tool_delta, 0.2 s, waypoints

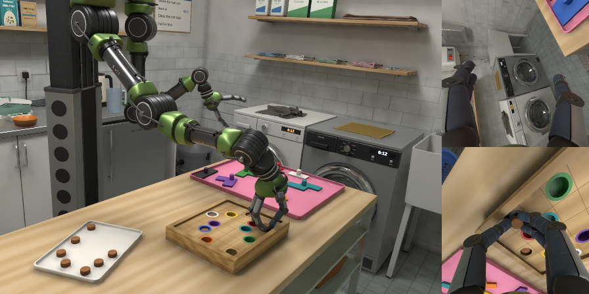R 163 497 936, 0 100 0, -96 1 -27, 11, tips 0 -14 144, 12 12 146, -12 15 146. L 89 354 1719, 90 44 3, -44 90 -1, 126, tips 0 75 145, 12 -74 147, -12 -74 147. Base. Camera 548, 2 29 96, 100 -7 0

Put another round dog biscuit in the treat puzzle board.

R500500499499500500505t500497500i500503500m500503500 L500500500499500501500 B500500500
